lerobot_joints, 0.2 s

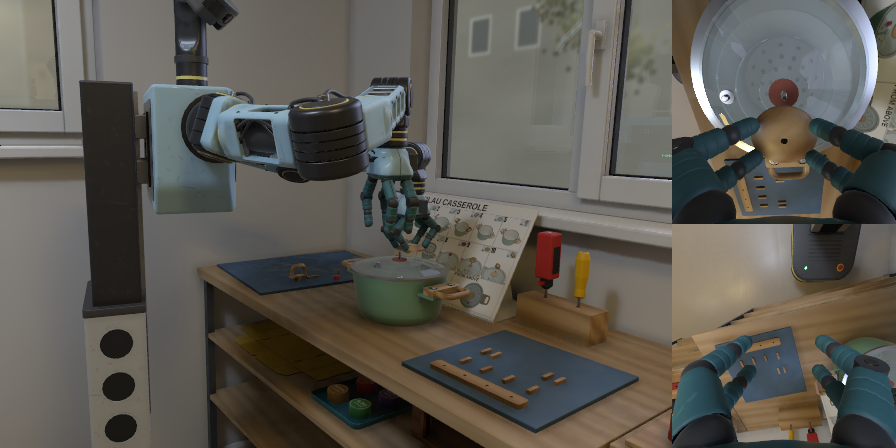R joints 72 78 -59 132 -84 103 143, 354 -279 289, 0 0 -100, 0 100 0, 65, tips 19 -41 131, 19 40 131, -19 40 131, -19 -40 131. L joints 71 -3 -67 52 -120 97 60, 550 -20 176, 0 0 -100, 98 18 0, 44, tips 19 30 114, 19 -30 115, -19 -29 114, -19 30 114. Torso joints 744. Base. Camera -91 -1147 446, 37 92 -16, 93 -37 1
{"right_j1.pos": 71.9, "right_j2.pos": 77.7, "right_j3.pos": -58.6, "right_j4.pos": 131.6, "right_j5.pos": -83.8, "right_j6.pos": 102.9, "right_j7.pos": 143.5, "right_grip.pos": 58, "right_thumb_x.pos": 18.6, "right_thumb_y.pos": -40.5, "right_thumb_z.pos": 131.0, "right_index_x.pos": 18.6, "right_index_y.pos": 40.4, "right_index_z.pos": 130.9, "right_middle_x.pos": -18.6, "right_middle_y.pos": 40.3, "right_middle_z.pos": 130.8, "right_ring_x.pos": -18.6, "right_ring_y.pos": -40.0, "right_ring_z.pos": 130.6, "left_j1.pos": 71.4, "left_j2.pos": -2.9, "left_j3.pos": -66.5, "left_j4.pos": 52.4, "left_j5.pos": -119.8, "left_j6.pos": 96.6, "left_j7.pos": 60.2, "left_grip.pos": 40, "left_thumb_x.pos": 18.6, "left_thumb_y.pos": 30.3, "left_thumb_z.pos": 114.2, "left_index_x.pos": 18.6, "left_index_y.pos": -30.1, "left_index_z.pos": 114.8, "left_middle_x.pos": -18.6, "left_middle_y.pos": -29.3, "left_middle_z.pos": 114.2, "left_ring_x.pos": -18.6, "left_ring_y.pos": 29.7, "left_ring_z.pos": 114.4, "t1.pos": 743.9, "forward.pos": 0.0, "left.pos": 0.0, "turn_left.pos": 0.0}

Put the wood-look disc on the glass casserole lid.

{"right_j1.pos": 71.9, "right_j2.pos": 77.7, "right_j3.pos": -58.5, "right_j4.pos": 131.6, "right_j5.pos": -83.8, "right_j6.pos": 102.9, "right_j7.pos": 143.5, "right_grip.pos": 58, "right_thumb_x.pos": 18.6, "right_thumb_y.pos": -40.7, "right_thumb_z.pos": 131.0, "right_index_x.pos": 18.6, "right_index_y.pos": 40.7, "right_index_z.pos": 130.9, "right_middle_x.pos": -18.6, "right_middle_y.pos": 40.6, "right_middle_z.pos": 130.8, "right_ring_x.pos": -18.6, "right_ring_y.pos": -40.4, "right_ring_z.pos": 130.6, "left_j1.pos": 70.6, "left_j2.pos": -0.9, "left_j3.pos": -66.4, "left_j4.pos": 55.1, "left_j5.pos": -119.7, "left_j6.pos": 97.0, "left_j7.pos": 60.6, "left_grip.pos": 26, "left_thumb_x.pos": 18.6, "left_thumb_y.pos": 23.8, "left_thumb_z.pos": 111.7, "left_index_x.pos": 18.6, "left_index_y.pos": -18.1, "left_index_z.pos": 110.5, "left_middle_x.pos": -18.6, "left_middle_y.pos": -19.5, "left_middle_z.pos": 110.4, "left_ring_x.pos": -18.6, "left_ring_y.pos": 19.5, "left_ring_z.pos": 110.6, "t1.pos": 743.9, "forward.pos": 0.0, "left.pos": 0.0, "turn_left.pos": 0.0}
